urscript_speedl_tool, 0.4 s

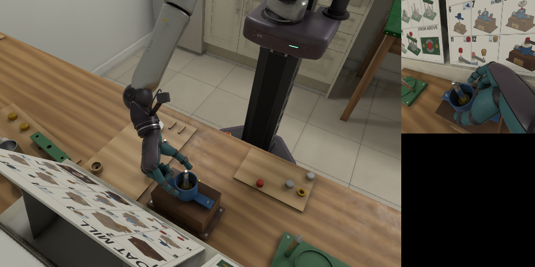R -33 594 384, 73 63 -29, -38 1 -93, 45, tips 15 6 124, 15 88 126, 6 43 74, -10 40 66, -22 39 59. Base. Camera 730, 2 74 67, 100 -3 0

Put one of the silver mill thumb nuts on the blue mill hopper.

speedl(in_tool([0.134, -0.060, -0.074, -0.08, -0.05, 0.06]), a=5)
rq_move(197)
set_thumb([0.000, 0.027, -0.002])
set_index([0.000, -0.035, -0.002])
set_middle([0.000, 0.000, 0.000])
set_ring([0.000, 0.000, 0.000])
set_little([0.000, 0.000, 0.000])
set_base([0.000, 0.000, 0.000])
